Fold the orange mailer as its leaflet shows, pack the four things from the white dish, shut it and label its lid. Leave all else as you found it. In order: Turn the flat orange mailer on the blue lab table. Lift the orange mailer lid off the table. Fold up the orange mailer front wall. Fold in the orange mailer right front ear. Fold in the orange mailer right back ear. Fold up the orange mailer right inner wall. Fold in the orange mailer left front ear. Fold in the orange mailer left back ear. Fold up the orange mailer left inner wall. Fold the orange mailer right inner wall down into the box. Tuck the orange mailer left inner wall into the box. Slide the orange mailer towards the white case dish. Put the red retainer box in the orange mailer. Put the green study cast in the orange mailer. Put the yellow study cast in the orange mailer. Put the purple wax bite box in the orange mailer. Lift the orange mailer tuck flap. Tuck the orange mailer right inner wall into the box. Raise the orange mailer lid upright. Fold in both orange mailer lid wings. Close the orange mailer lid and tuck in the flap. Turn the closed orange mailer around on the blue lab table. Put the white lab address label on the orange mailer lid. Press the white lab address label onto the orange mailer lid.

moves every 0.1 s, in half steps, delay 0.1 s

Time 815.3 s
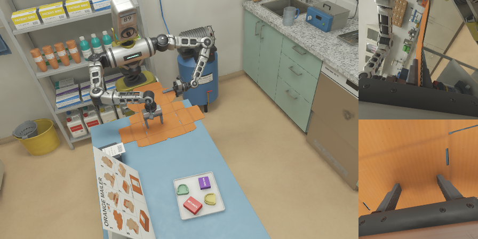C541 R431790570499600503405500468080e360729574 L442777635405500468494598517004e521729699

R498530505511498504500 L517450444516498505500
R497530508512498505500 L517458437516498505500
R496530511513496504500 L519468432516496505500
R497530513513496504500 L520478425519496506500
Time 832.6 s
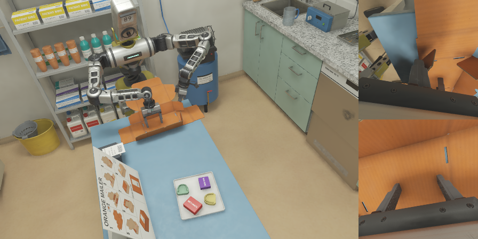C541 R431789571506598484406500466080e356728573 L467779600469595492504493400000e518708661

L438512462510484502500e467490431
L436522476503490501500e475496450
L440528488
L462520497500498500500
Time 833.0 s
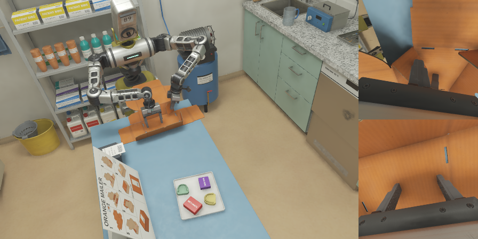C541 R431789571506598484406500466080e356728573 L453782594470595496513500401000e512708649

L495506498
L537486502500502500500
L571472507498506501500
L586476515492514502500
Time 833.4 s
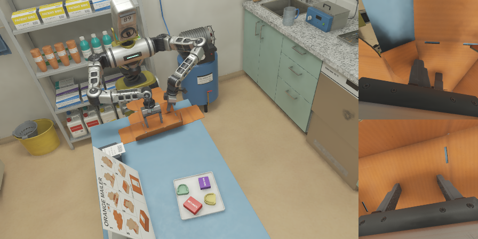C541 R431789571506598484406500466080e356728573 L455781594470595496512500401000e514707653

L589490520488516499500
L598508508498500487500
L608518492510482479500
L614522487514474475500
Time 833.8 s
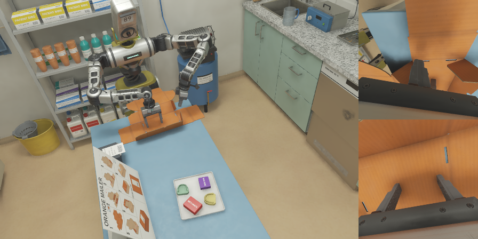C541 R431789571506598484406500466080e356728573 L475780597474596494509496400000e519708663

L619522491512472471500e497492495
L620524502510470470500e499488503
L612522508509472473500
L572514504505484484500
